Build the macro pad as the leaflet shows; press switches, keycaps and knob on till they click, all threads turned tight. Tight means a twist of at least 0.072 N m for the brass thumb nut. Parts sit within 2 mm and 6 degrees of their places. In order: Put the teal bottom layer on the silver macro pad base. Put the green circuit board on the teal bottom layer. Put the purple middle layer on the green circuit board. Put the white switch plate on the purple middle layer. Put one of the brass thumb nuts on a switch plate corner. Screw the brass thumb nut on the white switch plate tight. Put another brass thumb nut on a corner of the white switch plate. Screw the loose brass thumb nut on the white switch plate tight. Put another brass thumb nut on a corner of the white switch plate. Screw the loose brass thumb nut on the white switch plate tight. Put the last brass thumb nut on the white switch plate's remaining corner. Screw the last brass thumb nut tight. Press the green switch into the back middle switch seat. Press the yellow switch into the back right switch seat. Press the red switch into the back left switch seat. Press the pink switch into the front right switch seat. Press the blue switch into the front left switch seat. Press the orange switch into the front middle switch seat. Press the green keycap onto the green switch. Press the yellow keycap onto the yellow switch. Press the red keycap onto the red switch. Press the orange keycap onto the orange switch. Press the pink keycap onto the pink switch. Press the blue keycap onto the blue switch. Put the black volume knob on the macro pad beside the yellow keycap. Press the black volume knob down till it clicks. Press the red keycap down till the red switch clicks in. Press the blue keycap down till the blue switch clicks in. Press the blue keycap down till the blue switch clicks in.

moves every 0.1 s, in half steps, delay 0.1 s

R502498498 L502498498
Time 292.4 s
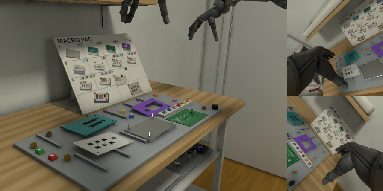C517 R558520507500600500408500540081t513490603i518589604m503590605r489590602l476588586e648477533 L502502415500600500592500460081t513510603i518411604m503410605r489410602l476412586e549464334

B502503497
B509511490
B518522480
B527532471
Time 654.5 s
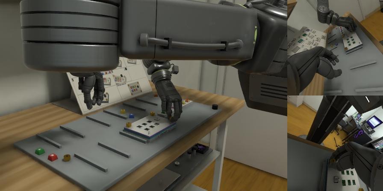C517 R524576443500600500544500410008t513529605i521549605m507549606r491535551l482534546e568510503 L469553408500600500469500405021t513478604i520443605m505444606r492466555l482467550e482501317

hold
Rt501500500i498500500m499498500
Rt501498500i500502500m497499500
Rt502495499i501504499m495501499
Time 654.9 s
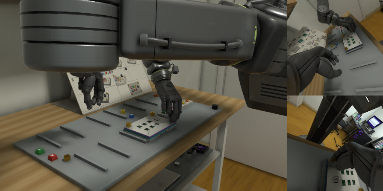C517 R524576443500600500544500410007t517529605i518552606m504547606r491535551l482534546e568510503 L469553408500600500469500405021t513478604i520443605m505444606r492466555l482467550e482501317

Rt501496499i502503499m496502499
Rt497497500i505501500m500504500
Rt492498500i507497500m504506500
Rt490500500i507494500m507506500
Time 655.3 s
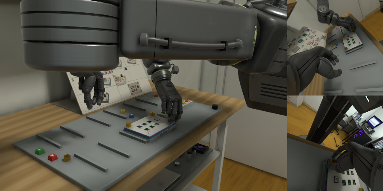C517 R524576443500600500544500410015t518525605i520555605m500549605r491535551l482534546e569510503 L469553408500600500469500405021t513478604i520443605m505444606r492466555l482467550e482501317

Rt493503500i504494500
Rt498507499i500494499m504499499
Rt502511499i496493499m502494499
Rt504513498i494492498m501491498
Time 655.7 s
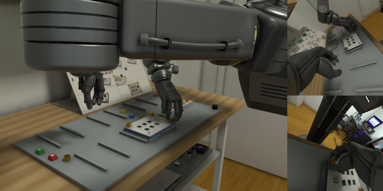C517 R524576443500600500544500410012t508527605i526549605m507554605r491535551l482534546e569510503 L469553408500600500469500405021t513478604i520443605m505444606r492466555l482467550e482501317

Rt506509498i496496499m499492498
Rt506509498i496497499
hold
Rt506510497m498492498
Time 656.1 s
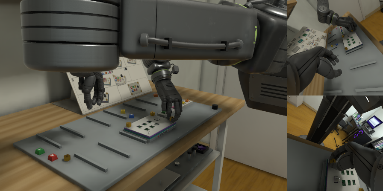C517 R524576443500600500544500410006t510530605i523546605m509551605r491535551l482534546e568510503 L469553408500600500469500405021t513478604i520443605m505444606r492466555l482467550e482501317

Ri496496498m497492498
Rm497492498
Rt505511497i496496498m498492498
Ri497495498m499492498
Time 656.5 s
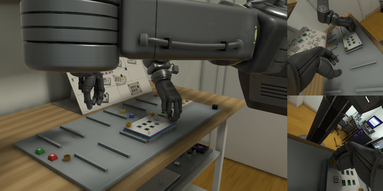C517 R524576443500600500544500410007t514529605i520550606m506549606r491535551l482534546e568510503 L469553408500600500469500405021t513478604i520443605m505444606r492466555l482467550e482501317

Rt503511496i497494497
Rt501499499i499501499m497498499
Rt501496499i500504499m495501499
Rt501495500i501504500
